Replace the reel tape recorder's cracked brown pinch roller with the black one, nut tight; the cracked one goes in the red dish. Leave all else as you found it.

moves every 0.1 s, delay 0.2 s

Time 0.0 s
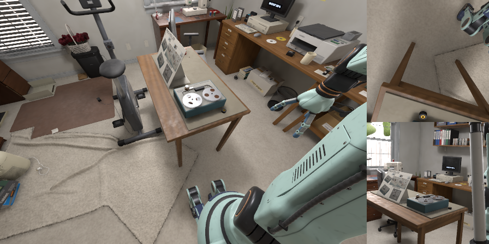C556 R617607327500600499403500475142t500418647i571541647m429541647e561509272

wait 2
B500499501
B500497503
B499495504
B499494505
B499492507
B499491508
B499490509
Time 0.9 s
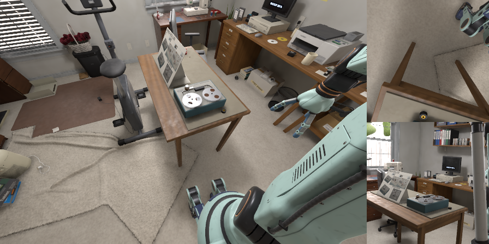C556 R617607327500600499403500475142t500418647i571541647m429541647e560509272

B499488511
B499486512
B499485513
B499484515
B499483516
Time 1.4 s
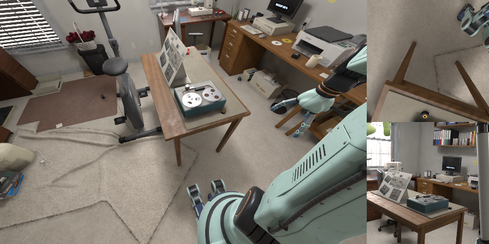C556 R617607327500600499403500475142t500418647i571541647m429541647e561509272

B498482517
B498480518
B498478519
B498477520
B498476521
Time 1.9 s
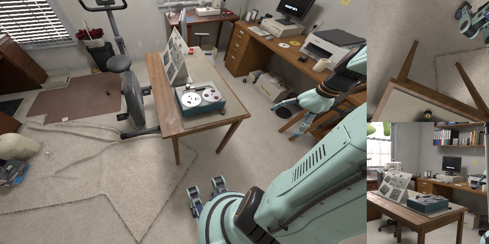C556 R617607327500600499403500475142t500418647i571541647m429541647e561509272

B498475522
B498474523
B498473525
B498471526
B497470527
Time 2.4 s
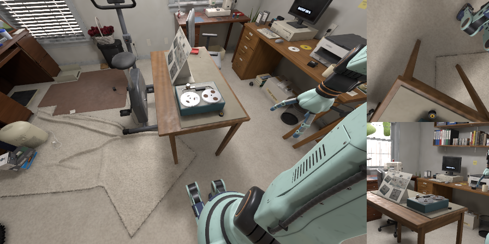C556 R617607327500600499403500475142t500418647i571541647m429541647e561509272

B497469528
B498469528
B498468529
B498467530
B497465531
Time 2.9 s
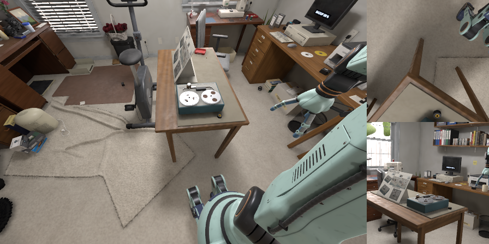C556 R617607327500600499403500475142t500418647i571541647m429541647e561509272

B497465531
B497464531
B497463533
B497463533
B498462534
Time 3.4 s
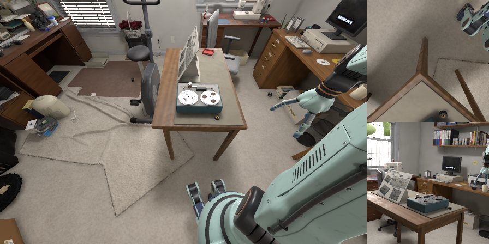C556 R617607327500600499403500475142t500418647i571541647m429541647e561509272

B498462534
B497462535
B497461535
B497460536
B497460536
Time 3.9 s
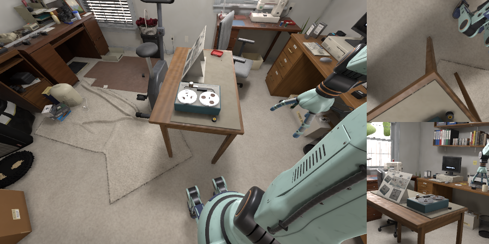C556 R617607327500600499403500475142t500418647i571541647m429541647e560509272

B497460536
B497459536
B497459536
B497459537
B498459537
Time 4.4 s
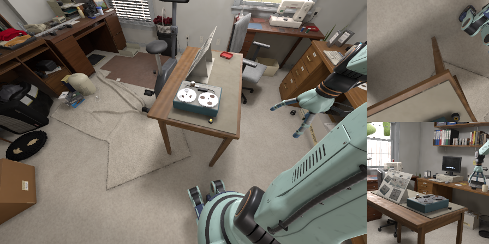C556 R618607327500600499403500475142t500418647i571541647m429541647e561509272

B498459537
B497459536
B497459537
B497459537
B497459537
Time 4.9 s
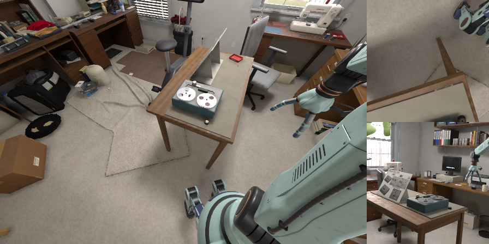C556 R617607327500600499403500475142t500418647i571541647m429541647e561509272

B497460535
B497460535
B497460536
B497461536
B497461535
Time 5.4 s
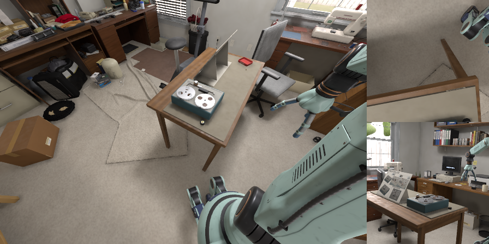C556 R618607327500600499403500475142t500418647i571541647m429541647e561509272

B498461534
B498462533
B497464533
B497464533
B497464532
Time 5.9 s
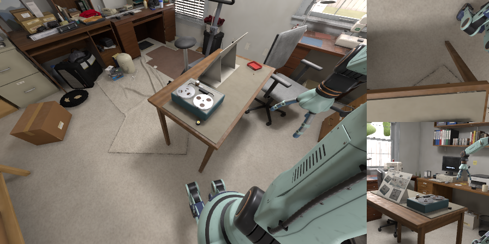C556 R617607327500600499403500475142t500418647i571541647m429541647e560509272

B497465531
B498466530
B498467530
B498468530
B497468529
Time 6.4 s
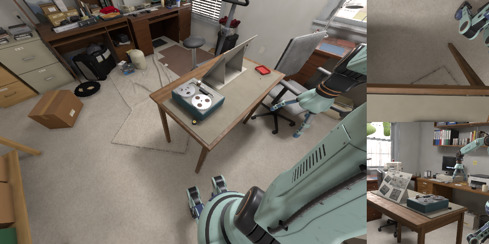C556 R617607327500600499403500475142t500418647i571541647m429541647e560509272

B497469527
B498471526
B498472525
B498473524
B498474523
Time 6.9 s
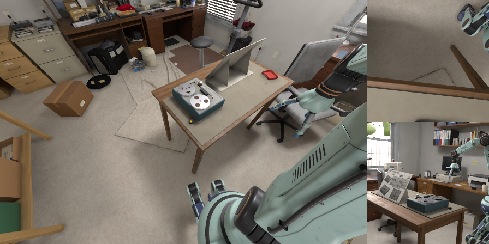C556 R617607327500600499403500475142t500418647i571541647m429541647e560509272

B498475523
B498476522
B498477520
B498478519
B498480518
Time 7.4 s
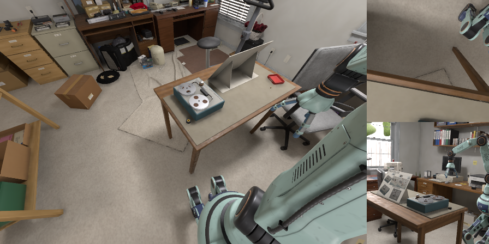C556 R617607327500600499403500475142t500418647i571541647m429541647e561509272

B498482517
B498483516
B499484515
B499485513
B499486512
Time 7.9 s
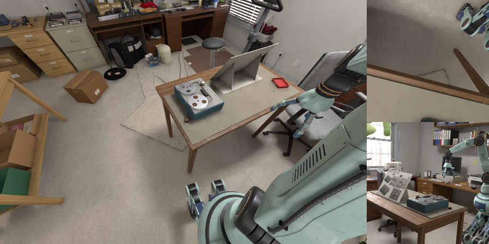C556 R617607327500600499403500475142t500418647i571541647m429541647e561509272

B499488510
B499490509
B499491508
B499493507
B499494505
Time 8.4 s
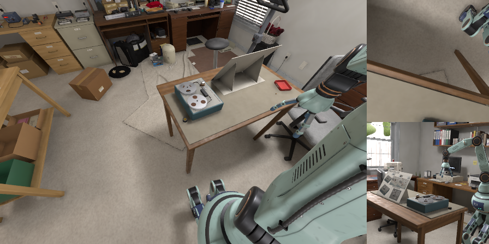C556 R617607327500600499403500475142t500418647i571541647m429541647e560509272

B499495504
hold
B500499501
B501499501
B502496501
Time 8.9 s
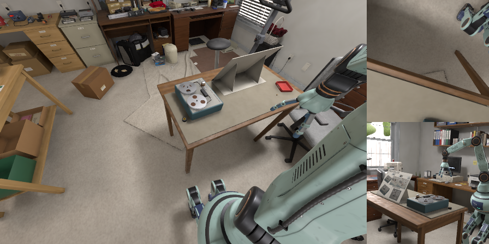C556 R617607327500600499403500475142t500418647i571541647m429541647e560509272

B503492502
B504489503
B505486504
B506482504
B507478505
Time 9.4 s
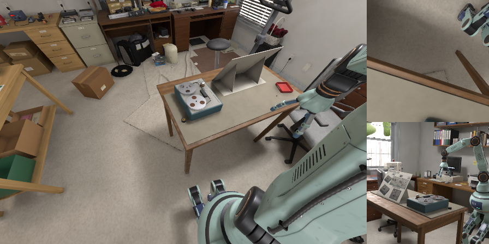C556 R617607327500600499403500475142t500418647i571541647m429541647e561509272

B509475506
B510473506
B511471507
B512469508
B512466508
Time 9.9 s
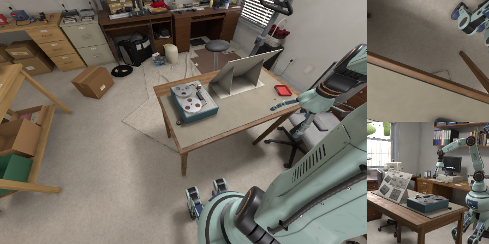C556 R617607327500600499403500475142t500418647i571541647m429541647e561509272

B513465508
B513463509
B514462510
B514462510
B514461509
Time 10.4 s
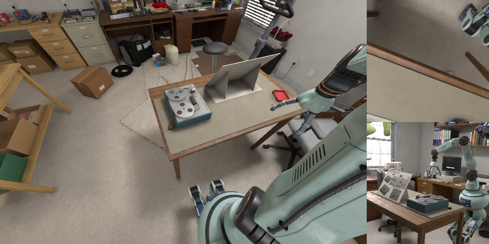C556 R617607327500600499403500475142t500418647i571541647m429541647e561509272

B514462509
B514462509
B514463509
B514464509
B513466509
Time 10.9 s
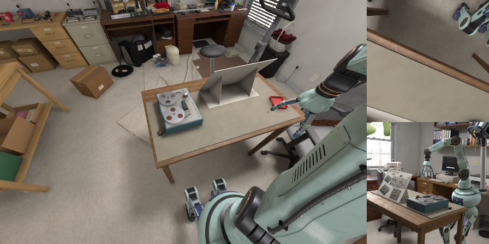C556 R617607327500600499403500475142t500418647i571541647m429541647e561509272

B512467508
B511469507
B510471507
B509473507
B508477506
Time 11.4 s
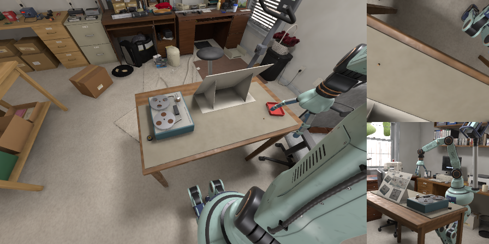C556 R617607327500600499403500475142t500418647i571541647m429541647e560509272

B508480505
B507483504
B505486503
B503490502
B502494501
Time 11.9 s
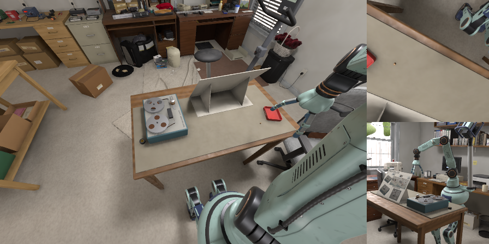C556 R617607327500600499403500475142t500418647i571541647m429541647e561509272

hold
hold
hold
hold
hold
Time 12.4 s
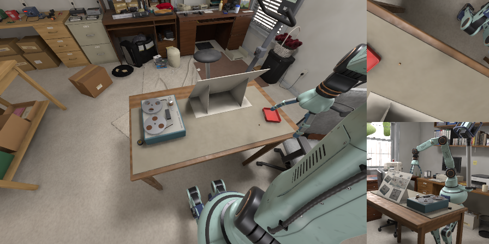C556 R617607327500600499403500475142t500418647i571541647m429541647e561509272

hold
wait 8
R488501501500509500500t500503500i497498500m503498500
R474503501501519500500t500512500i490494500m510494500
R461504502501528500500i490494500m510494500
R452504503500534500500t500510499i491495499m509495499
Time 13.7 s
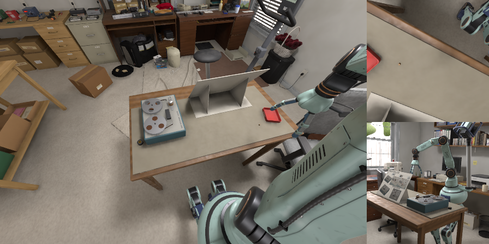C556 R615608327500600499402500480142t500419647i570540647m430540647e559509271

R448505503500538501500t500507499i491495499m509495499
R447505503500539501500t500505500i490495500m510495500
R447505503500539501500t500505500i489494500m511494500
R446505503500540501500t500506500i489494500m511494500
R446506503501540501500t500508500i490494500m510494500
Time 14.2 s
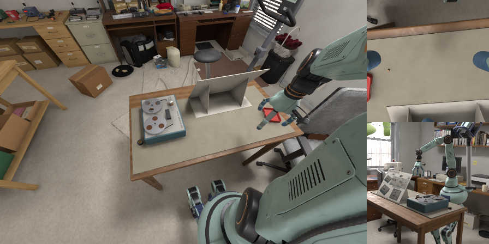C556 R590610329501600500409501542110t500435646i554531646m446531646e550506263

R447506503501539502500t500509500i490494498m510494498
R446505503500540502500t500509500i490494494m510494494
R447505504500539502500t500509500i490494491m510494491
R446506504500540502500t500508500i488493488m512493488
R445506503500540502500t500512495i490494492m510494492
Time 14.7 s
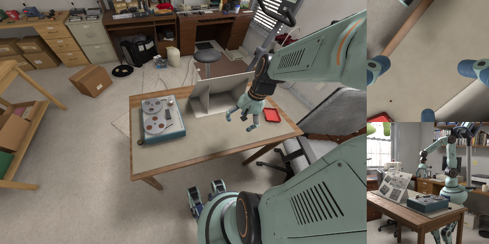C556 R561613330501600500462500593078t500446646i538522644m462522644e547505257

R446505504500540501500t500512491i497498495m503498495
R447505506500540501500t500512489i498499499m502499499
R447506510500540502500t500511491i499499499m501499499
R447507514500540502500t500511497i490494495m510494495
R449508519500540501500t500496504i499499500m501499500
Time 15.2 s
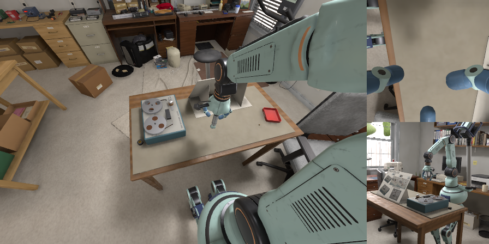C556 R532616333502600500535499594048t500464638i526515633m474515633e547506261

R452508524500540501500t500497501
R455508530500539502500t500499497
R459509535500539501500t500504496
R463509540500540501500t500502497i496498498m504498498
R468509543501539501500t500511494i484491490m516491490
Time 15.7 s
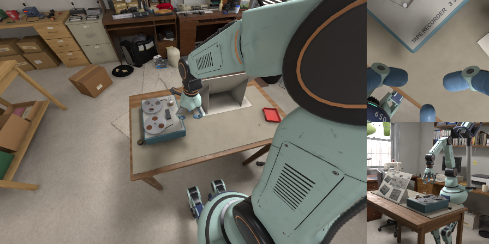C556 R505620343501600500589500545041t500468635i524513632m476513632e538511277

R472509547501540501500t500502499i501501500m499501500
R477509548501539501500t500499501
R480509549500538500500
R483509547500536500500
R487508539501529501500
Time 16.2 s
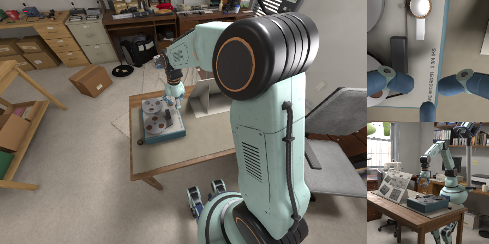C556 R488624366500600500596500473032t500474631i520512631m480512631e526526297

R491505529501522501500
R495502515501512500500
R498501505501504500500
hold
hold
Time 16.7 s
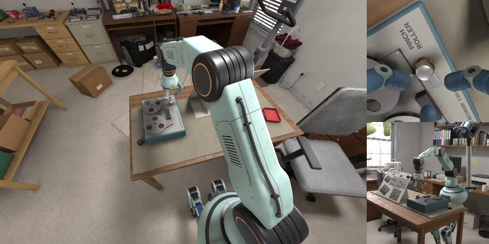C556 R481628384500600500573500431040t500472633i524514632m476514632e520541310

R498508498t500501500
R496515496t500506498i494497498m506497498
R497518497t500501500i499500500m501500500
R500517500t500506497i492495496m508495496
R501517501t500499501i501500501m499500501
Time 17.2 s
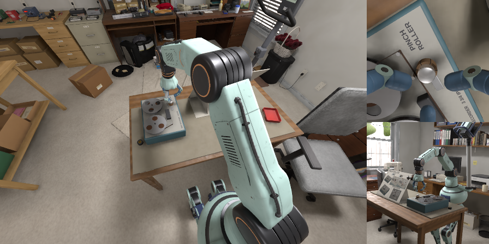C556 R480631383500600500572500431038t500474632i523514632m477513632e519541310

R500516500
R500512500
R500507500i502501501m498501501
R500503500
hold
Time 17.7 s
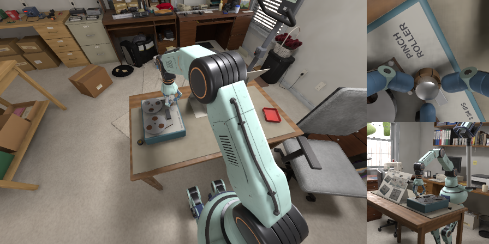C556 R480639383500600500573500431034t500475632i522512632m478512632e518544312

hold
R500501500t500506500i496498500m504498500
hold
Ri496498500m504498500
R499500500t500503500i496498500m504498500
R499500500500499500500t500503500i496498500m504498500
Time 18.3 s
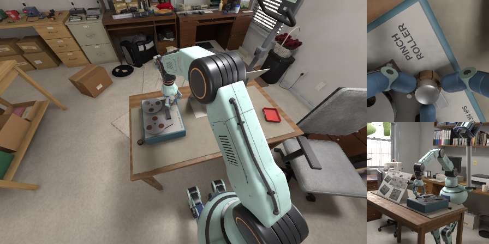C556 R480641383500600500573500431029t500479633i520511632m480511632e518544312

R500500500500498500500t500503500i496498500m504498500
R500500500500494500500t500499500i500499500m500499500
R500500500500489500500t500505496i492495494m508495494
R500501500500484500500t500512491i484491487m517491487
R500500500500480500500t500516488i479488482m522488482
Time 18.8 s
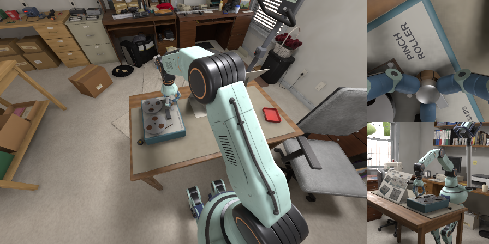C556 R480640383500600500576500434022t500481633i516510633m483510633e518545312

R500499500500479500500t500515490i481488484m521490483
R500499499500478500500
R500499499500477500500i483486485
R500499500500476500500i484485485m523493483
R500499500500474500500
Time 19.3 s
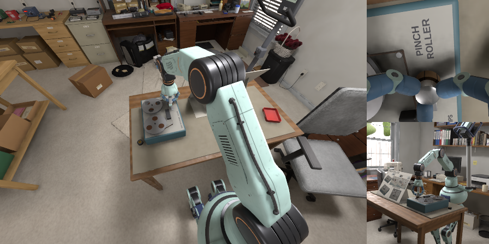C556 R480641383500600500594500465019t500483632i513511631m482506631e518545312

R500499500501471500500i485483485m524496484
R500499500501464500500
R500499500500458500500i485481484m525497483
R500500500500452500500
R500500501501446500500
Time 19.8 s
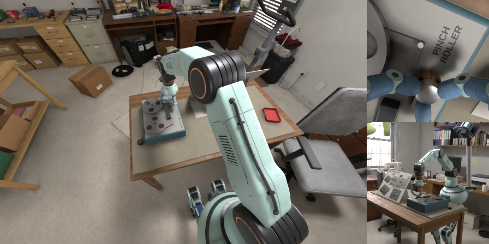C556 R480641383500600500598500519019t500483632i513512631m483504632e518544312

R500500501501445500500
R499500501500445500500
R499500501500445499500m522496484
R499500501500445499500
R499500501500445500500
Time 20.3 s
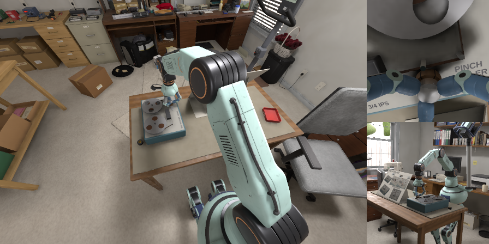C556 R480641383500600500540500592019t500483632i515511632m485506632e518544312

R499500500501444500500i483482483
R499500500501444500500
R498500500500445500500
R498500499500445500500
R499500498501445500500
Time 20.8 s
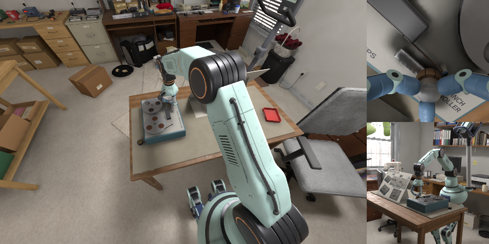C556 R480641383500600500440500580019t500483632i516510632m486507631e518544312

R499500498501445500500
R499500498500444499500
R500500498500445499500
R500500498501445500500
R501500498501444500500
